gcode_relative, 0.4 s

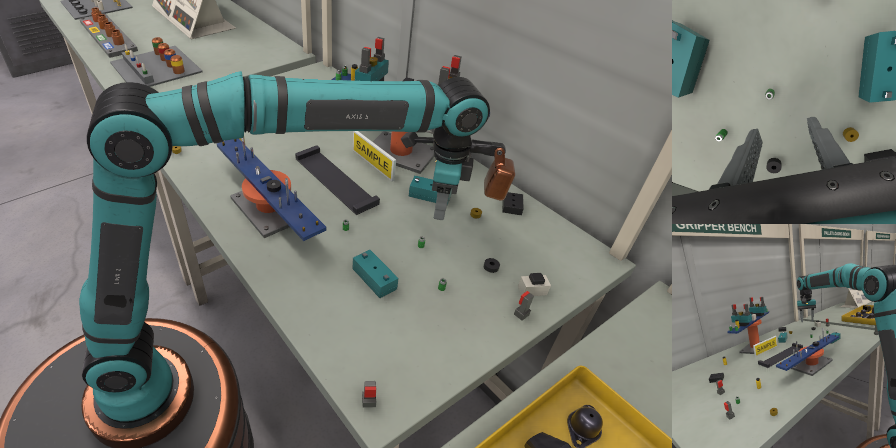R 764 -176 111, -1 1 -100, 64 77 0, 54. Base. Camera 221 -806 787, 32 67 -67, 90 -44 0

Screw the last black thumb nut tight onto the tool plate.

G91 G1 X37.4 Y-73.0 Z-37.6 A0.1 B-0.1 C21.3 S53.8
